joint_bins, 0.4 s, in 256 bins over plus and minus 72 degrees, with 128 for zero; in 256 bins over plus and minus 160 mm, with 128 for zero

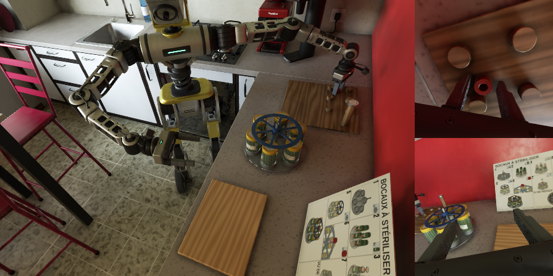R joints 79 35 -91 79 -5 29 -96, 573 9 1110, 27 96 -11, 96 -27 0, 95. L joints 111 98 -134 43 105 -72 -23, 166 759 914, 0 0 -100, 55 -83 0, 43. Torso joints 475. Base. Camera 1111 43 1725, -69 2 -73, 14 99 -10

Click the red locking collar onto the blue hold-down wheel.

128 128 128 128 128 128 128 220 128 128 129 128 127 128 128 31 128 128 128 128
